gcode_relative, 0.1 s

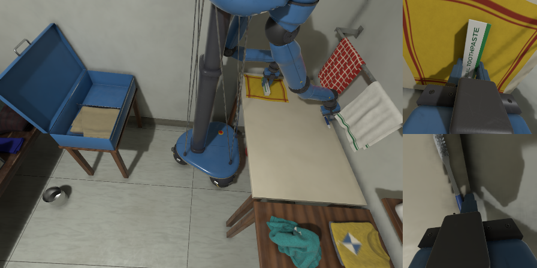R 703 -63 299, 54 -1 -84, 84 -1 54, 0. L 315 204 309, 0 0 -100, -100 2 0, 34. Base. Camera -218 -918 1215, 7 58 -81, 99 2 10

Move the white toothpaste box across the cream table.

T1 G91 G1 X-6.4 Y0.4 Z-0.1 A0.0 B0.0 C0.0 S2.0
T2 G91 G1 X0.1 Y0.0 Z0.8 A0.0 B0.0 C0.0 S51.6
